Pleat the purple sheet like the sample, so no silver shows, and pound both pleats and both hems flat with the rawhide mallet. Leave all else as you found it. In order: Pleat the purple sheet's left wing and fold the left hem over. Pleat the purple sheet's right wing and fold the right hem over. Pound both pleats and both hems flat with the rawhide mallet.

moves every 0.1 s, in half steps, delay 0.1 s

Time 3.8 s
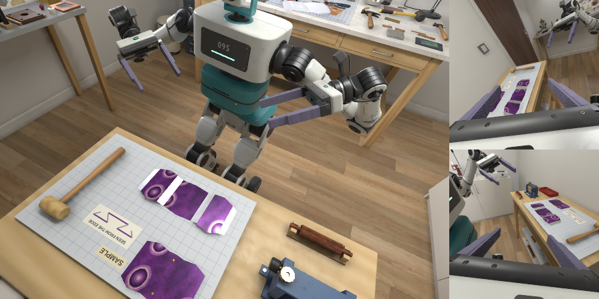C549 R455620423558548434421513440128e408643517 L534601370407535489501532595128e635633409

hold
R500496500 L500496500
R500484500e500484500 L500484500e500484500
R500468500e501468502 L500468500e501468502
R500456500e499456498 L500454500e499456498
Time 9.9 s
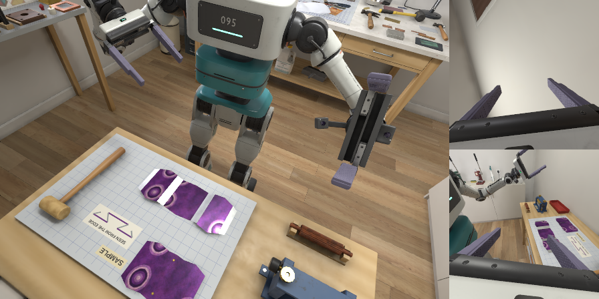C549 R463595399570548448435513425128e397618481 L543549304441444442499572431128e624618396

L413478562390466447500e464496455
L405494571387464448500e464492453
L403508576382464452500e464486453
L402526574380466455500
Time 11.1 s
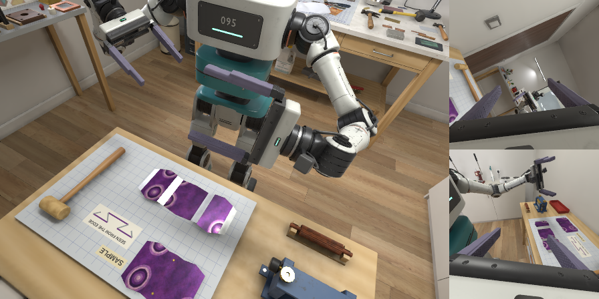C549 R463595399570548448435513425128e397618481 L490582339407505535513413548128e599605368

L501608485411522466500
L517600475419526465500
L531588467426530465500
L540576460434532465500
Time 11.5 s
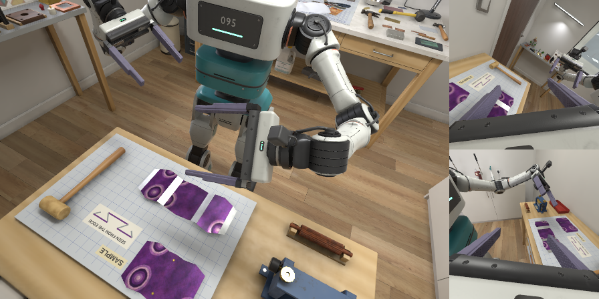C549 R463595399570548448435513425128e397618481 L493603334421550535511455589128e593596363

L549562457442530464500
L555550457451530465500
L560538458457528465500
L558526458464526467500
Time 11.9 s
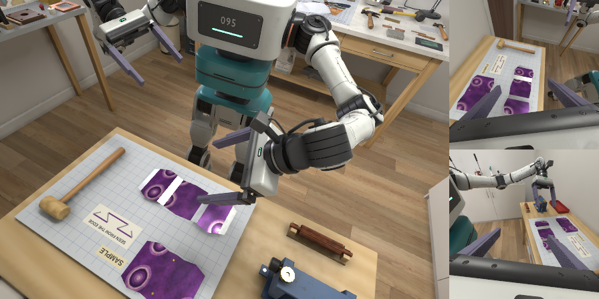C549 R463594399570548448435513425128e397618481 L503614326442577527523484596128e589587360

L557516463471524469500
L553510468476520472500e483476493
L548504472482518476500e486482496
L541500476485516480500e489484497
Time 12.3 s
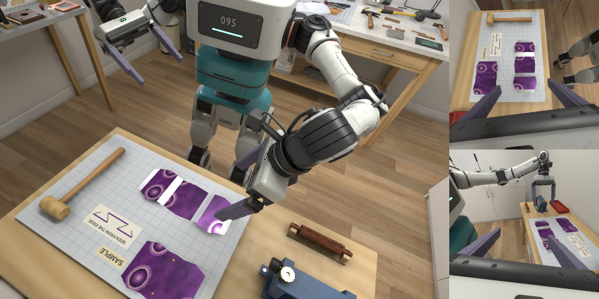C549 R463594399570548448435513425128e397618481 L515617318464592517537498593128e586582358

L534498481488512483500
L527496485492508488500
L518498492495504491500
L510500497
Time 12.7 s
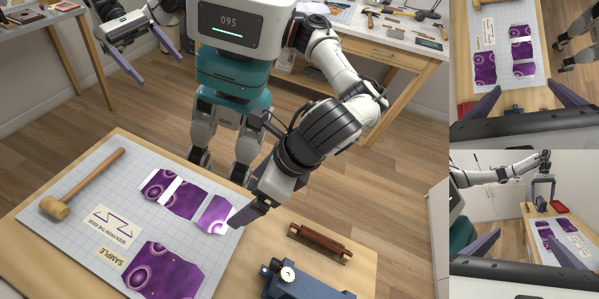C549 R463594399570548448435513425128e397618481 L522617314476596512545500589128e585579358

hold
hold
R505506488502502499490 L499504498500500500485
R509514476506506500480 L500510500500502500470
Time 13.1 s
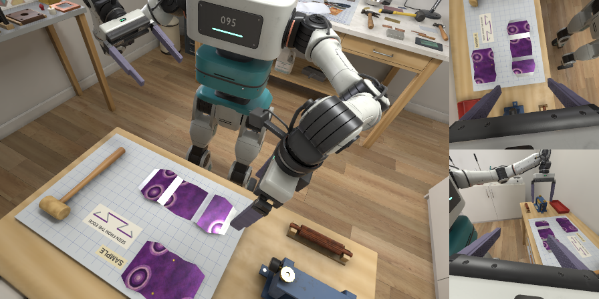C549 R464595398570548448435513425128e397618480 L523617314477597512545500589128e585579358

R517526455510512499500 L498520501
R524534438514516498470 L500526500500500500467
R529542426518520498500 L500530500
R530544419518522498488 L500532500500500500486
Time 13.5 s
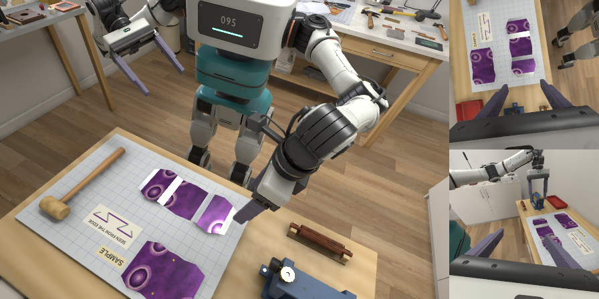C549 R468601388566552446429520432098e397617470 L522621314477597512546500589083e586581358

R530546419518522498500 L500534500
R530546419520522498490e536516423 L502534499500500500485
R530546419520522498500 L499532498
R532546418518524498490 L500532500500500500492
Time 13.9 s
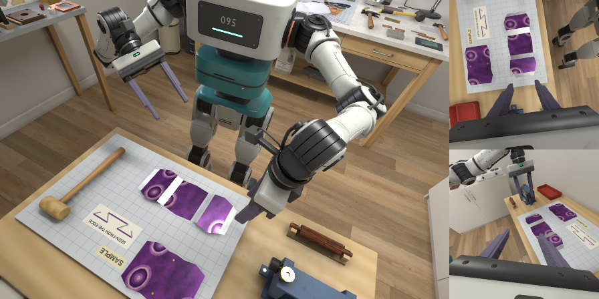C549 R475612368557560445419531450079e405620453 L522629314477597512546500589054e587585359

R530548419518524498500 L500532500
R531548421518522496492 L500532500500500500493
R531548421518522496500 L500534500
R529550421518522498491 L498532501500500500494
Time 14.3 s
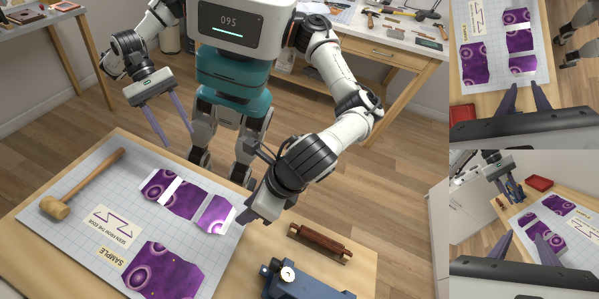C549 R481621353551566445414538467061e415620439 L522636314478597512546500589039e587588360

R528554424518522498500 L500532500
R527558428516520499497 L500532500
R527560434514518498500 L500532500
R523556442514516498500 L500528500
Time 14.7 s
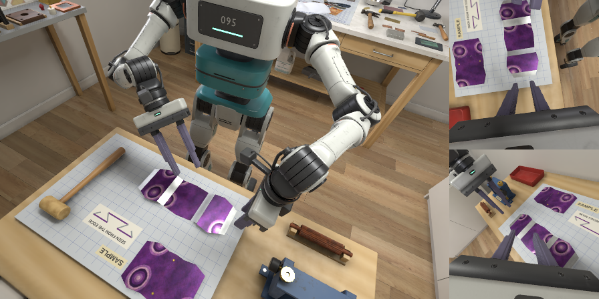C549 R488633337543573447411542485049e426619428 L522643314478597512546500589033e588591360

R516542457510514499500 L500520500
R510528474506508500500 L500512500498500501497
R505514488502504499500 L500506500
L500502500500500500500
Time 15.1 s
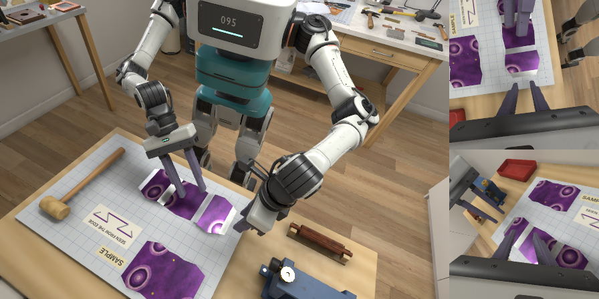C549 R491641329540577450410543495049e432618424 L522647314477597511546501589033e588592361

hold
hold
hold
hold
R500506500 L498504501499500496500
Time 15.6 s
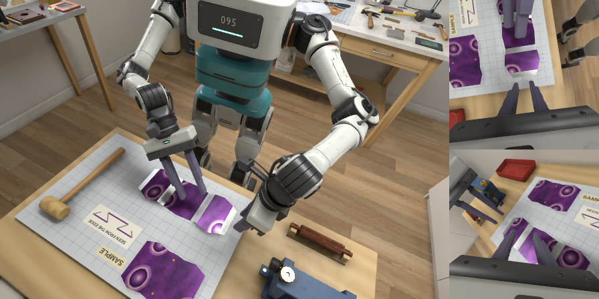C549 R491641328540576449410544495049e432619424 L522647314478597511546500589030e588592361

R502514499 L498510501494500489500
R502526499 L496518501490500482500
R502534499 L496524501488500476500
R499538498 L496524501488500475500
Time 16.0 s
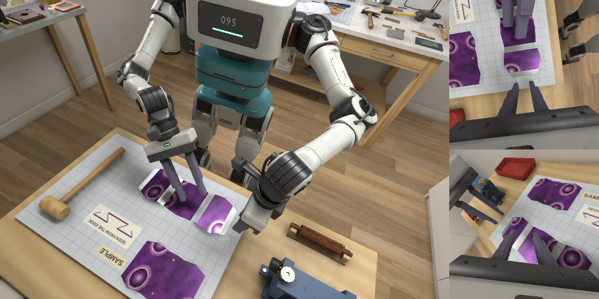C549 R491645328540576449410544495049e432620426 L522650314487599507546500589030e585592360

R497536499 L496518501489500478500
R500534500 L498512501490500482500
R500528500 L498506501491500486500
R500526500 L498504501495500491500
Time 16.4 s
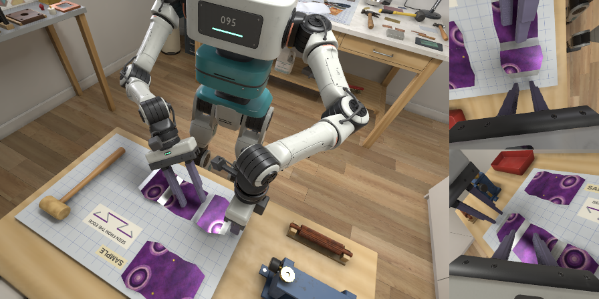C549 R491652328540576449410544495048e432622427 L521653314503600498546500589030e580592359

R500530500 L500506500498500494500
hold
R502530499
hold
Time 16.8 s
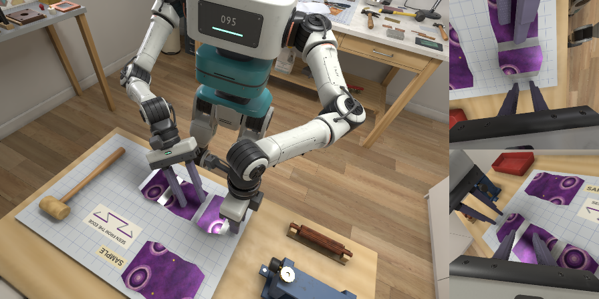C549 R491652328539576448410543494048e432623428 L521654315506600496546501589030e579592359

hold
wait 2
L500506494
hold
hold
